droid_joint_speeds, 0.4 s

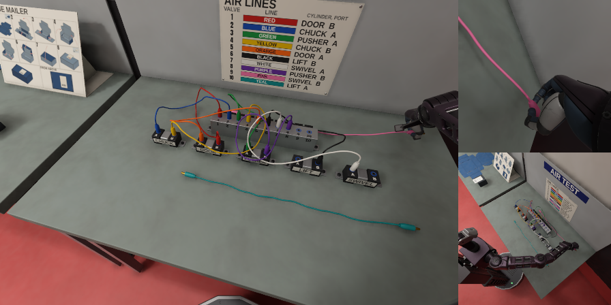R joints 83 54 -103 42 69 -38 7, 598 -564 62, -7 -44 -90, 99 -17 0, 4, tips 15 26 91, 15 46 93, 6 38 52, -8 36 47, -18 35 43. Torso joints 674. Base. Head 0 50. Camera 128 -3 531, 64 0 -77, 0 -100 0

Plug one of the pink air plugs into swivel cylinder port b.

[-0.01, 0.00, 0.01, -0.02, 0.02, 0.01, -0.03, 1.00, 0.000, 0.000, 0.000, 0.000, 0.000, 0.000, 0.000, 0.000, 0.000, 0.000, 0.000, 0.000, 0.000, 0.000, 0.000, 0.000, -0.023, -0.082, -0.005, 0.00, 0.00]
